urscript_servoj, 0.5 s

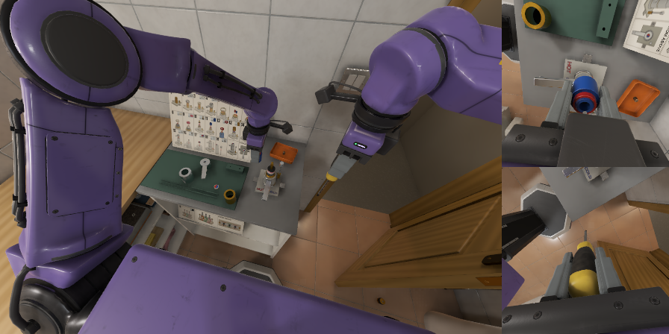R joints 145 40 67 114 98 108 -40, 377 -117 358, 0 0 -100, 94 -33 0, 30. L joints 143 1 26 96 -5 -61 140, 504 93 184, 0 1 -100, 100 -1 0, 37. Torso joints 798. Base. Head 14 54. Camera 120 18 654, 56 14 -81, 25 -97 0
servoj([2.5338, 0.6969, 1.1660, 1.9953, 1.7172, 1.8847, -0.7002]) # right
rq_move(174) # right
servoj([2.4926, 0.0229, 0.4581, 1.6823, -0.0931, -1.0611, 2.4511]) # left
rq_move(154) # left
set_torso([0.798])
set_base([0.000, 0.000, 0.0000])
set_head([0.2481, 0.9510])

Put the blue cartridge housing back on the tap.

servoj([2.5331, 0.6967, 1.1666, 1.9957, 1.7177, 1.8835, -0.6988]) # right
rq_move(200) # right
servoj([2.3847, -0.1239, 0.5049, 1.5537, -0.0579, -1.0382, 2.5130]) # left
rq_move(173) # left
set_base([0.000, 0.000, -0.0003])
set_head([0.2455, 0.9496])
